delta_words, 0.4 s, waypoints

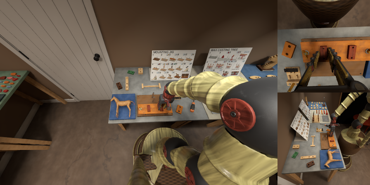R 195 730 302, 0 100 0, -100 0 -5, 34. Base. Head 0 58. Camera 802, 0 85 52, 100 0 0

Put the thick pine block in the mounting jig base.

R left 11 up 60 away 29 tipaway 0 B500500500
